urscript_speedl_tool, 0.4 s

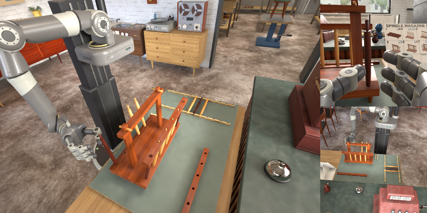R -292 533 412, 84 -4 -54, -54 5 -84, 26, tips 0 -26 175, 30 24 178, 0 23 178, -30 24 178. Base. Camera 1500, -3 64 77, 100 5 0

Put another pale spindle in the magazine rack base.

speedl(in_tool([0.067, -0.004, -0.008, -0.46, -0.51, 0.19]), a=5)
rq_move(211)
set_thumb([0.000, 0.000, 0.000])
set_index([0.000, 0.000, 0.000])
set_middle([0.000, 0.000, 0.000])
set_ring([0.000, 0.000, 0.000])
set_base([0.000, 0.000, 0.000])
